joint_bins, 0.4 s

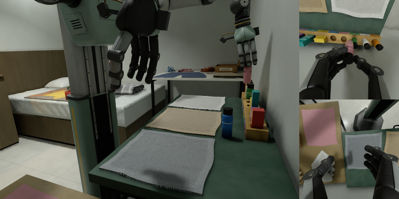R joints 122 42 -127 116 -77 27 51, 420 -264 1071, -25 -7 -97, -26 97 0, 78, tips 0 -49 145, 23 47 147, 0 47 147, -23 47 147. L joints 110 64 -112 114 -78 -4 64, 510 359 1050, 19 5 -98, -26 97 0, 22, tips 0 19 145, 23 -13 145, 0 -21 148, -23 -13 145. Torso joints 823. Base. Camera 696 -539 1121, -61 75 -25, 78 62 -5

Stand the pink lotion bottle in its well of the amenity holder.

128 128 128 129 128 128 129 160 128 128 128 128 128 128 128 128 128 128 128 128 111 108 121 111 148 119 131 13 128 128 128 128 128 128 128 127 128 128 128 128 128 128 128 128
